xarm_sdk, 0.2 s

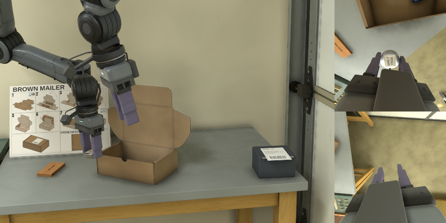R 428 -284 1178, 23 8 -97, 31 -95 0, 40. L 294 189 937, 4 3 -100, 61 -79 0, 52. Base. Camera 462 -1368 1471, 5 97 -26, 100 -6 -3
right.set_servo_cartesian([428.0, -284.5, 1177.5, -179.9, -14.1, 18.3])
right.set_gripper_position(362)
left.set_servo_cartesian([293.9, 188.9, 936.8, 179.8, -3.0, 37.6])
left.set_gripper_position(469)
base.move(0.0, 0.0, 0.0)

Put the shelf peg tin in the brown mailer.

right.set_servo_cartesian([428.3, -284.5, 1177.6, -179.9, -14.1, 18.3])
left.set_servo_cartesian([338.1, 213.9, 945.8, 179.9, -2.9, 37.7])
left.set_gripper_position(398)
base.move(-0.1, 0.1, 0.0)
